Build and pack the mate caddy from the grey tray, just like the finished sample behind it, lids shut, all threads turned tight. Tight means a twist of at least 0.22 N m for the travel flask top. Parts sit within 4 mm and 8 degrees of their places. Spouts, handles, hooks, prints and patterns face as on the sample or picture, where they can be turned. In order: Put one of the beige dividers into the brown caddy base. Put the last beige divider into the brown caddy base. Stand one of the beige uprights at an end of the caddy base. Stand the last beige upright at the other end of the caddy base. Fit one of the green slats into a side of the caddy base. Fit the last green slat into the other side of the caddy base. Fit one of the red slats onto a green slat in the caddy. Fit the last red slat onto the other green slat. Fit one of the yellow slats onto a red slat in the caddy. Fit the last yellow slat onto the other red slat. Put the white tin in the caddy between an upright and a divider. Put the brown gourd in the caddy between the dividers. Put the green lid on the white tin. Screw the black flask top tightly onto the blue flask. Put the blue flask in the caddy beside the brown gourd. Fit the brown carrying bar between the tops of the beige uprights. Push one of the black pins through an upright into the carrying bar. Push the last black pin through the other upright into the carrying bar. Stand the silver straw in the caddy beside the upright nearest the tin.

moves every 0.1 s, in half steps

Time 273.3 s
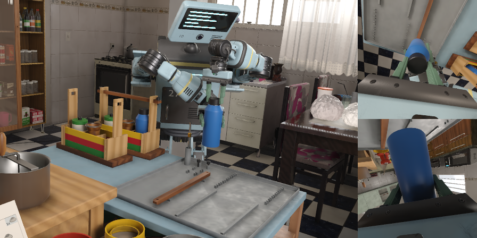C514 R542599628502526403600500502073e475545681 L543575634500600499411500546053e596542686

hold
hold
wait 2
L500500500500454500500
L500500500500410500500e502494503
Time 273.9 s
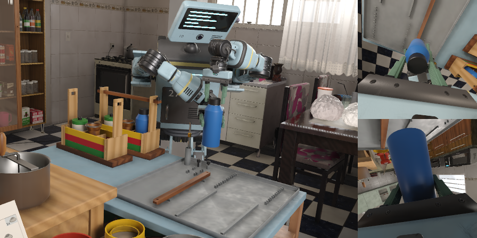C514 R542599628502526403600500502073e475545681 L543575634500600499409500542059e596542686

L498500501500394500500
L501498502500394500500
L501500502501394502500e505492504
L500500500500394503500
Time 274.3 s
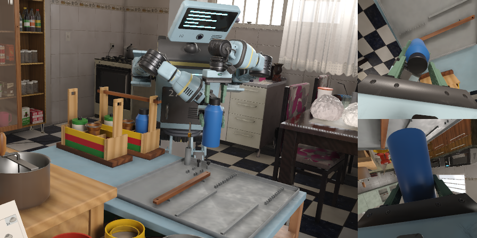C514 R542599628502526403600500502073e475545681 L543575634500600499410499456059e596540687

L500500500500392500500
L500500500500392500500e501492502
L500500500501394502500
L500498500501394502500
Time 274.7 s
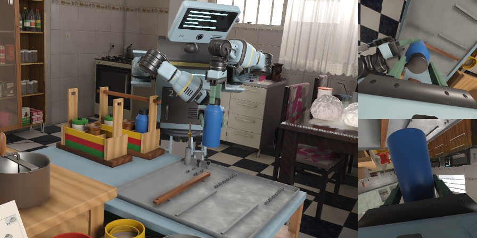C514 R542599628502526403600500502073e475545681 L543575634500600499469499405059e597539687

L500500500501392502500e501492502
L500500500500392500500
Re500498500 L500500500500394500500e500488503
L500502500501394502500
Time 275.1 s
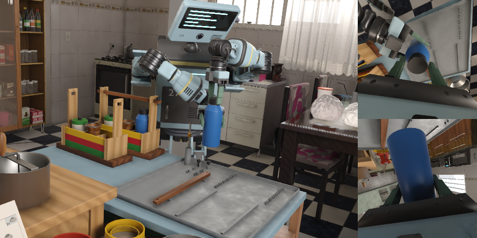C514 R542599628502526403600500502073e475545682 L543576634500600499548499412059e596537688

L501498502501392502500
L500498500501400502500e501490504
L500500500500438500500
L500500500500478500500
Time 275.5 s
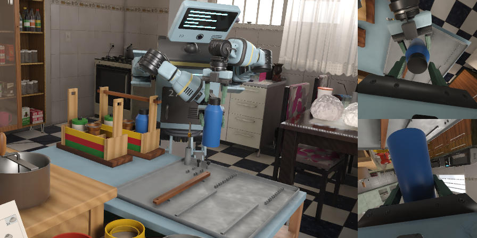C514 R542599628502525403600500502073e475545682 L543575634500600499592500461059e596536688

hold
hold
L500500500500500500460
L500500500500500500460
